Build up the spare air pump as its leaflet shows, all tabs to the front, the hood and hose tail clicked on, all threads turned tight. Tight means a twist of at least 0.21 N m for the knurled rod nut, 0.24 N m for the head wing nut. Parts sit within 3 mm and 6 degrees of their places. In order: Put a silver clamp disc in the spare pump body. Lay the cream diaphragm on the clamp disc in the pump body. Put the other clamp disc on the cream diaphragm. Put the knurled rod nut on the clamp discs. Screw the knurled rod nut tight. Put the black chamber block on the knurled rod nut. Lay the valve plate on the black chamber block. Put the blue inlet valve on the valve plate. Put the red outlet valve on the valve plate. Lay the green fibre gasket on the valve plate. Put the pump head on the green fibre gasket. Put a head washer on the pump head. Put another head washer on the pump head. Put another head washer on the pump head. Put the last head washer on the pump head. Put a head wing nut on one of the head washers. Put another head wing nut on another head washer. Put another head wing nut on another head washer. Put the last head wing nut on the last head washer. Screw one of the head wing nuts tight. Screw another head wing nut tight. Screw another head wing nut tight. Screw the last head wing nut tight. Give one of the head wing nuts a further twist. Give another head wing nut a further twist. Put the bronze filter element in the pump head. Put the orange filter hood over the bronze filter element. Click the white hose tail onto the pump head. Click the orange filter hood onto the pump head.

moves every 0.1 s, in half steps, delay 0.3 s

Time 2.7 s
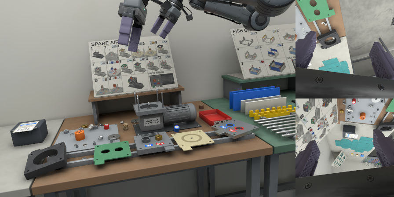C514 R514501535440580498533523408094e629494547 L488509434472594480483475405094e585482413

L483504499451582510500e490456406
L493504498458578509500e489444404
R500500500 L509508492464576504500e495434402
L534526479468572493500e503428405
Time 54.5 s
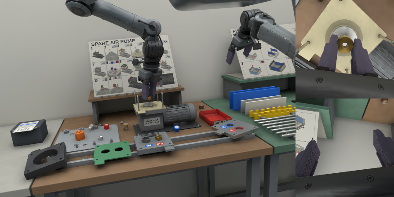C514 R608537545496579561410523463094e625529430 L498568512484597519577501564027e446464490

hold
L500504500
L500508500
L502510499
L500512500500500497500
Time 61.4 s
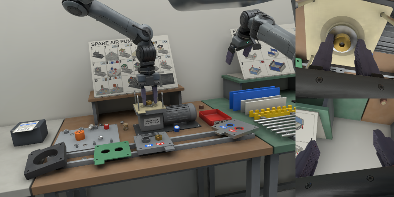C514 R607537545495579561410523463094e625530430 L499574514499600499598501517039e444464489

L519502458
L532502491
L524498535
L501498554
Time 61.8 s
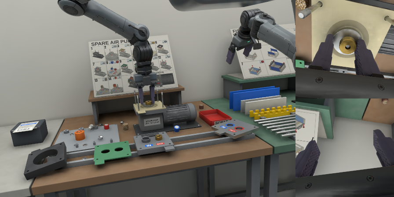C514 R608537546496579561410523463094e625530430 L497573510500600500599500517038e440464485

L496498529
L494498492
L494498481
L495500491
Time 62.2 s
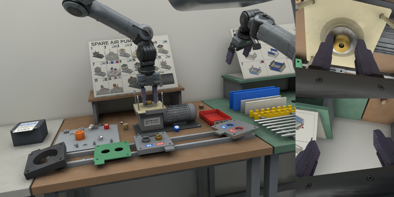C514 R607537545495579561410523463094e625530430 L499574513499600499598501517039e444465488

hold
hold
L512500487
L521500482500500497500
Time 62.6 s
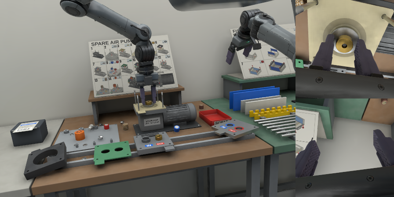C514 R607537545495579561410523463094e625530430 L498573512500600500599500517038e442464487

L512500514e511496509
L499500545
L483500541
L468498509
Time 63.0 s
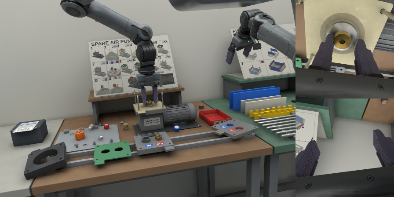C514 R607537546495579561410523463094e625530430 L500573510500600500599500517039e442465487

L474500467
L500500448
L505502469
L508502509
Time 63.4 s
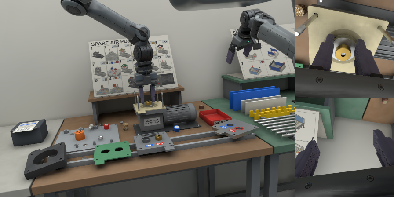C514 R608537546496579561410523463094e625529430 L496573516501600500599499517038e441463487

L507500520
hold
hold
hold
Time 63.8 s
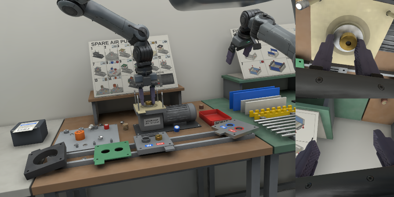C514 R607537545495579561410523463094e625529430 L498574511501600500599499517038e440464485

L500500500500500500462
hold
hold
hold
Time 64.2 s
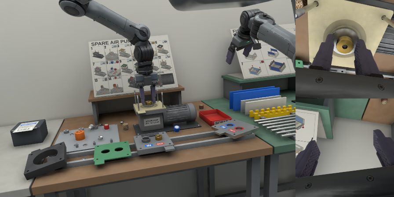C514 R607537545495579561410523463094e625529430 L498573512501600500599499517038e441464486

hold
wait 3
L500500500500522500500
L500500500500548500500
L500500500501570502500e509478513
